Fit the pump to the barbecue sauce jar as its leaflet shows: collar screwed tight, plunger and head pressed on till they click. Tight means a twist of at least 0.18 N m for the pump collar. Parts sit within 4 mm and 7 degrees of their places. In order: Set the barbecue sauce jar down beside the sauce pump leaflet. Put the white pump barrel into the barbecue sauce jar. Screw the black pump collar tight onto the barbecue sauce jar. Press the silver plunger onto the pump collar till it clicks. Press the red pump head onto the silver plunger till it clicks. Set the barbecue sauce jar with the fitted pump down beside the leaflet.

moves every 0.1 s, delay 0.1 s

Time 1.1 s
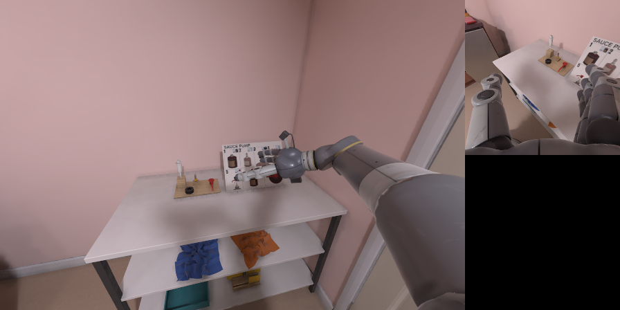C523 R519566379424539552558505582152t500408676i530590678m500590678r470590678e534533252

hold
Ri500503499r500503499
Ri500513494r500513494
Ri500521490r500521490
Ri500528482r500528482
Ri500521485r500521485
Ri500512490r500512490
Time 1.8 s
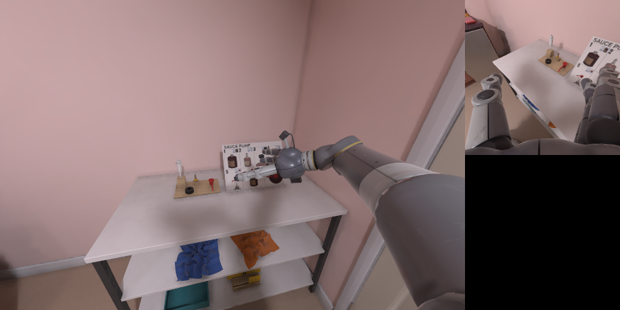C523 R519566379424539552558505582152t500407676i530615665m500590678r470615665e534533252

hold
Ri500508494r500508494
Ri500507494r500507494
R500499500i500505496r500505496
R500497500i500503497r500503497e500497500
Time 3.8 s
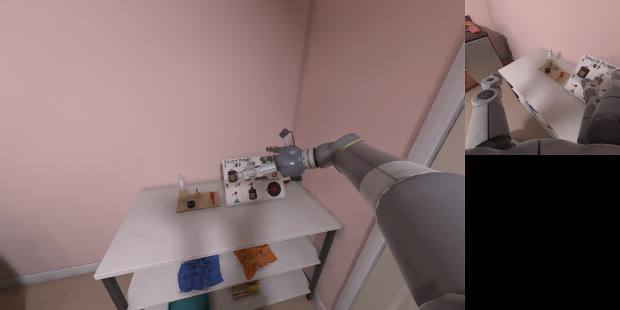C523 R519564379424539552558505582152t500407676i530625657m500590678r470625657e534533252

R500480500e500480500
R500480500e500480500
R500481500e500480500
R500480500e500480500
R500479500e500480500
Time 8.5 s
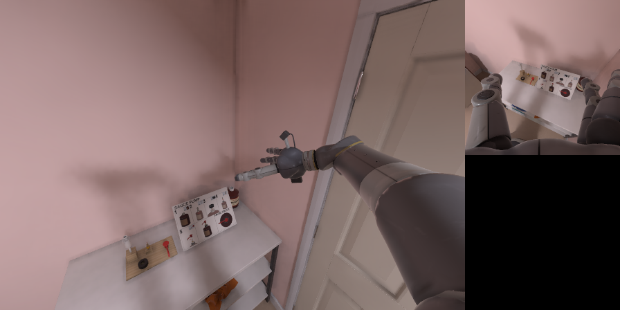C523 R519566379424539552558505582152t500407676i530625657m500590678r470625657e535533252

B500500425
B500500427
B500500432
B500500438
B500500446
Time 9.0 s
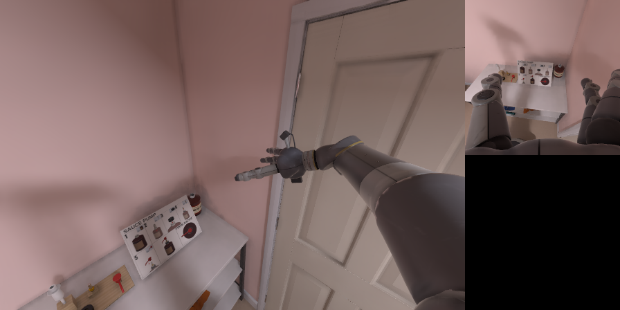C523 R519566379424539552558505582152t500407676i530625657m500590678r470625657e534533252

B500500454
R499500500 B500500464
B500500474
B500500485
R498499499
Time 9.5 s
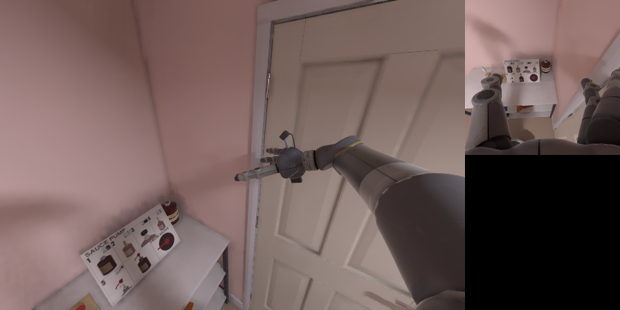C523 R519566379424539552558505582152t500407676i530625657m500590678r470625657e534533252

B504500506
R499500500 B510500518
B516500528
B522501538
B527501547
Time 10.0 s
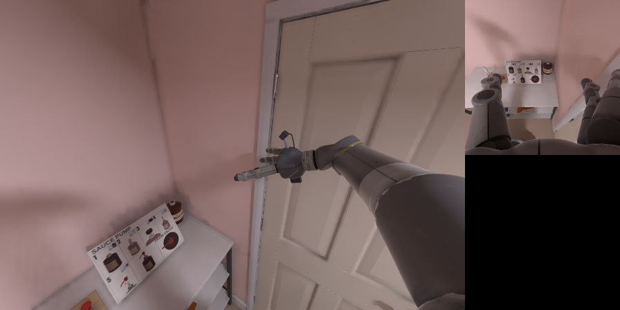C523 R519566379424539552558505582152t500407676i530625657m500590678r470625657e534533252

R498500500 B532502553
B536502561
B539502566
B542503571
B545503575
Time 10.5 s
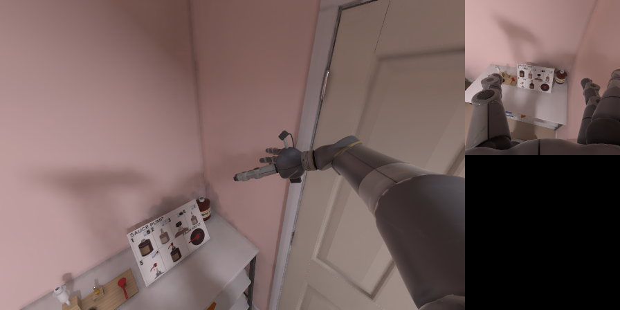C523 R518566379424539552558505582152t500407676i530625657m500590678r470625657e534533252

B546503576
B546503577
B545503577
B544503574
B542503571
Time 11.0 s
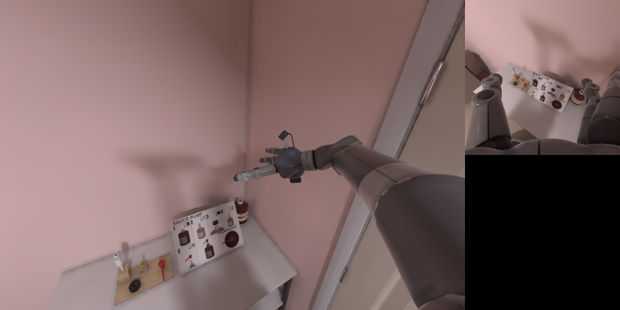C523 R518566379424539552558505582152t500407676i530625657m500590678r470625657e534533252

B539503565
B535502559
B531502551
B526502544
B521501534
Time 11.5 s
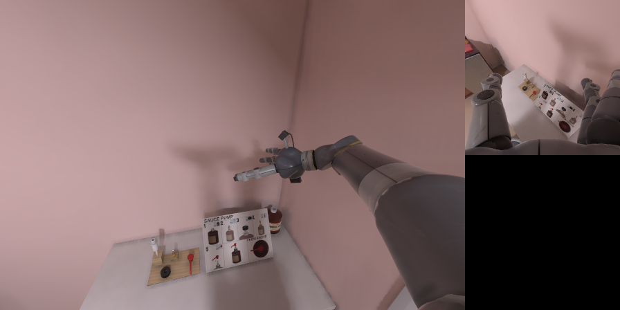C523 R518566379424539552558505582152t500407676i530625657m500590678r470625657e534533252

B515501524
R502499499 B509501515
hold
hold
hold
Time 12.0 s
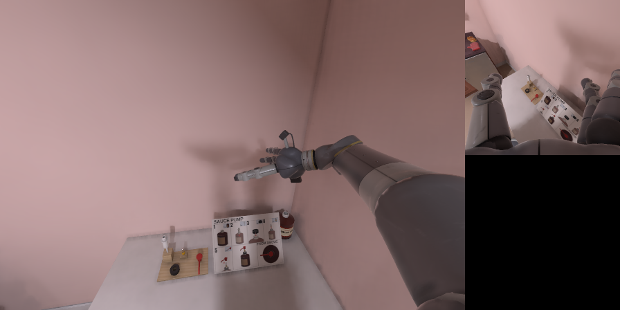C523 R519566379424539552558505582152t500407676i530625657m500590678r470625657e534533252

hold
hold
hold
R501501501499500500500t500501500m500499500 B500500500
R506509506496502501500t500509500m500491500
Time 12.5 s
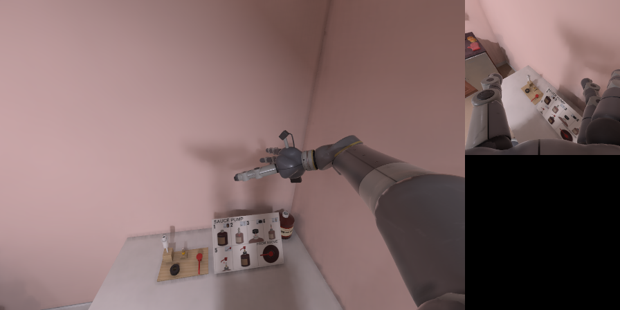C523 R519566380424539551558505581152t500408676i530625657m500590678r470625657e535533253

R513519513491504503500t500512500m500488500
R519528520484507504500t500511500m500489500
R524533525480511504500t500509499m500490499
R525535526478513504500t500508499m500489499
R524535526478513503500t500507499m500489499
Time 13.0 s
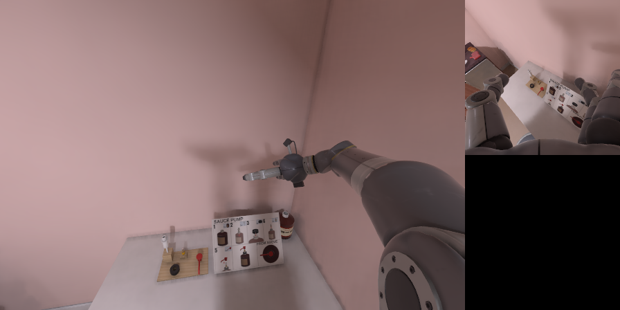C523 R530582390428550549568533565126t500423676i530625657m500572678r470625657e540533266

R524535526479513502500t500507500m500488500
R524536526480514502500t500507500m500487500
R524536525480515501500t500507500m500487500
R524535525481516499500t500508500m500487500
R524535526483516498500t500509500m500487500
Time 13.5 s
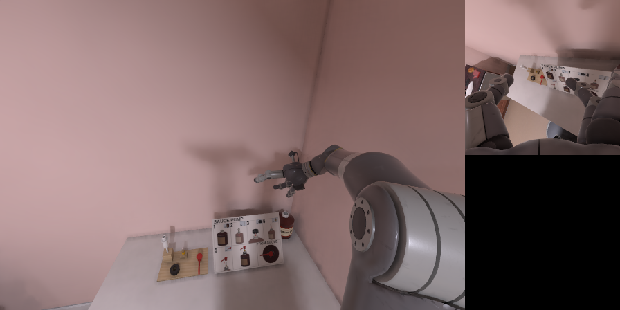C523 R543602405439566544579555527099t500432676i530625657m500554678r470625657e548536285

R523535526483516497500t500509500m500488500
R523535526484517496500t500510500m500489500
R523535526486517495500t500510500m500495500
R523535526487517494500t500510500m500496500
R523536526487518493500t500510500
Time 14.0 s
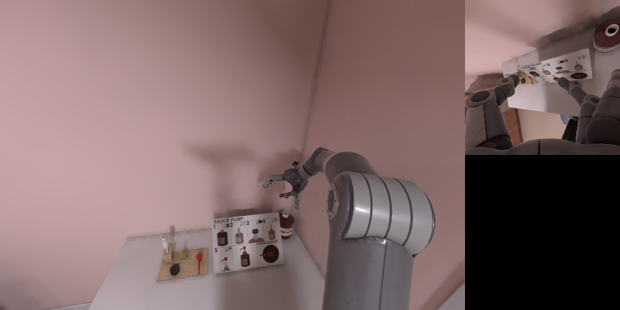C523 R557623419457582537584551483073t500445676i530625657m500541678r470625657e551544304

R523536526488518492500t500511500
R523535526490518491500t500502500
R523535526492518490500t500507499i500497502m500487498r500497502
R522535526493518488500t500503500i500500499m500499500r500500499
R522536526494518487500t500505500i500501499r500501499
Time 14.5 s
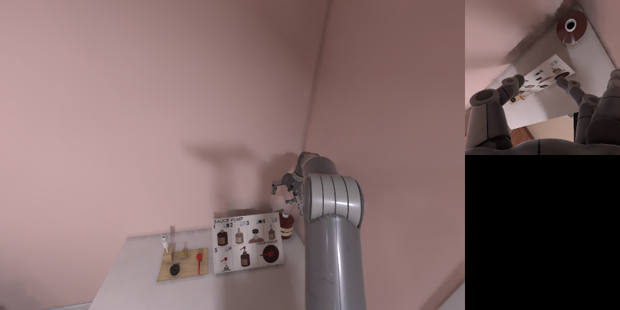C523 R571643433483594529578531446056t500454676i530622658m500533677r470622658e548556323

R522536526495518486500t500504500m500506501
R522536526496517485500
R521536526498516484500
R518537525500515484500
R515537523501513484500
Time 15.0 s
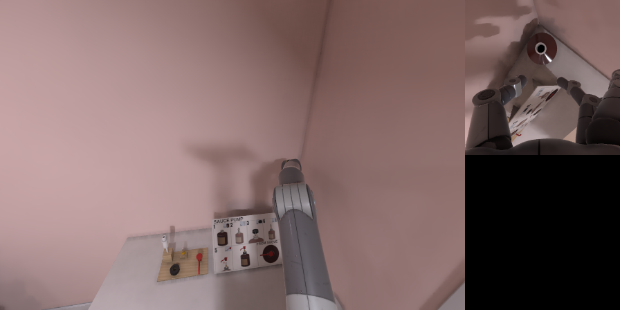C523 R583664447517596522562507422058t500458676i530625656m500539678r470625656e538576341

R512536520501509487500
R509535518501505492500
R508531515502502496500
R506525512
R503513506501499499500
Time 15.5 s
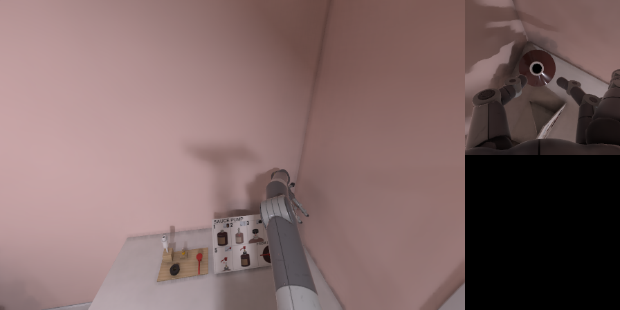C523 R589682456532593520554500416058t500458676i530625656m500539678r470625656e536595351

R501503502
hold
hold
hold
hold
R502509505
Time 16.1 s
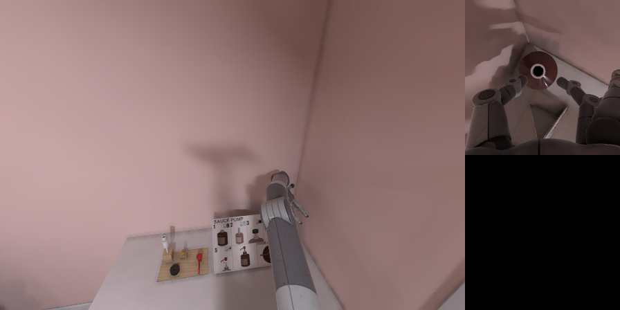C523 R589683457532592521555500416058t500458676i530625656m500539678r470625656e536596351

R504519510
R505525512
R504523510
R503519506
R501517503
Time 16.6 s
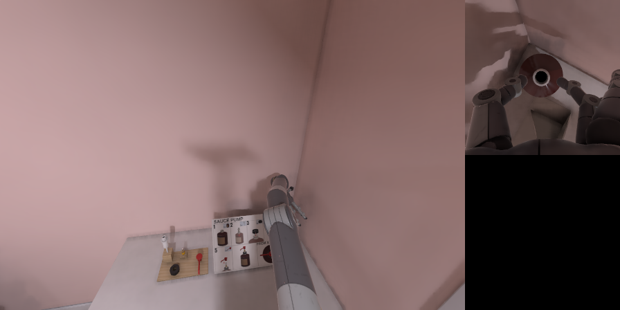C523 R591693462532592520555500416058t500458676i530625656m500539678r470625656e541609355

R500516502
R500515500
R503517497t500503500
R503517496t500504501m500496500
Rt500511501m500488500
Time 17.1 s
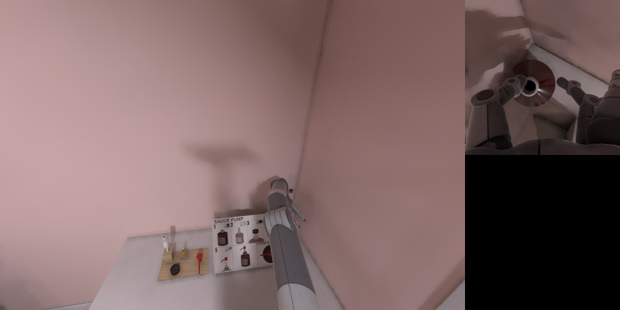C523 R591697464531592524555503417059t500457675i530625656m500539678r470625656e541610356

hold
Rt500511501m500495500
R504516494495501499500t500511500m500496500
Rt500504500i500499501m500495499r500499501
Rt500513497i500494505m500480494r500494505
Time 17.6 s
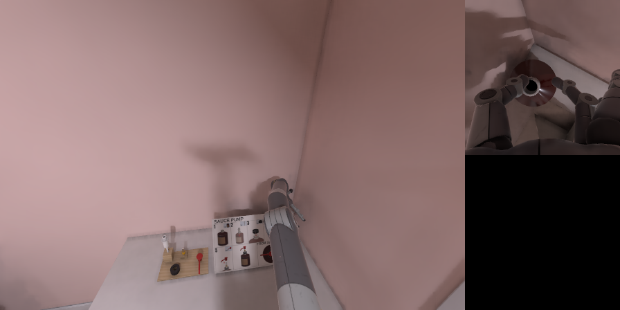C523 R590696465531592525555504417044t500461676i530625656m500528678r470625656e542610356

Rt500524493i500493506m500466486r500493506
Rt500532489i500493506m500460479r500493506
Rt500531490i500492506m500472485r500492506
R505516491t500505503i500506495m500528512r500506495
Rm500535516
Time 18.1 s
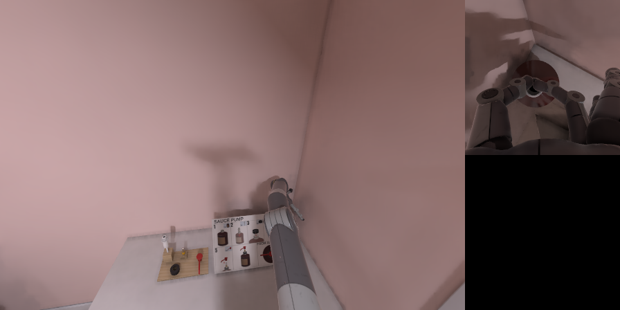C523 R590696465531592525555504417000t500472672i530616664m500490661r470616664e542610356

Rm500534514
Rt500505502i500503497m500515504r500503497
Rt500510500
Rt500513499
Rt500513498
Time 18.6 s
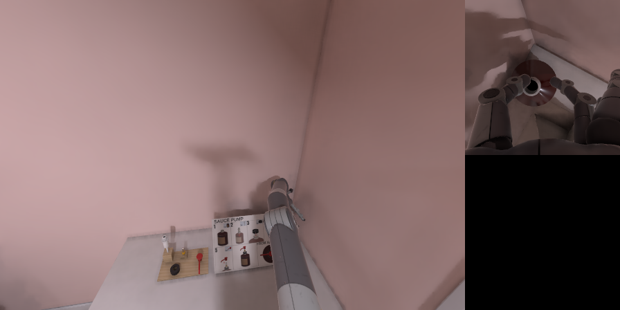C523 R590696465531592525555505417038t500465678i530624657m500526678r470624657e541609356

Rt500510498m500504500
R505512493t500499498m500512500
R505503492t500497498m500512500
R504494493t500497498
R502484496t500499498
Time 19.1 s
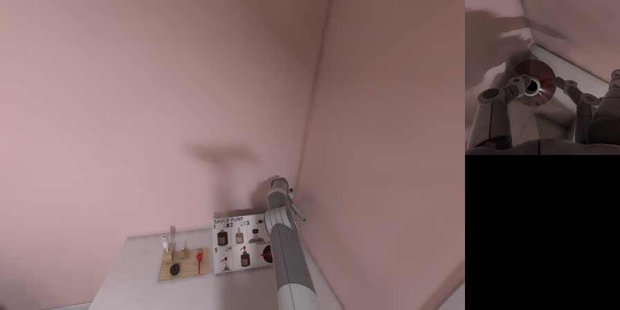C523 R591695463531592523555503416052t500461676i530625657m500536678r470625657e541609355

R498482500498496499500
R492487504499492500500t500499500
R489496506499489500500t500498501
R489501507499488500500
R488503507499487501500
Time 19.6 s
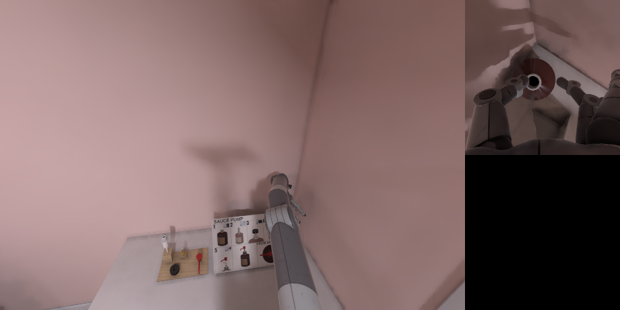C523 R587690465529593525565500424055t500460675i530625657m500539678r470625657e541606354

R489502508499488501500t500499500
R493502505500492501500
R497501502
hold
hold
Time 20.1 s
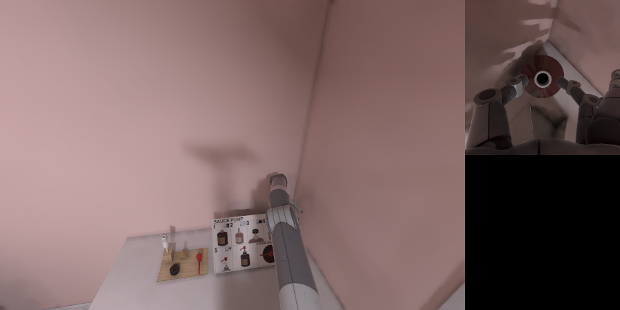C523 R583690467524593528576500435056t500459676i530625657m500539678r470625657e543607355

R500507499
R501514498
R501516499
R501514500
R500512500
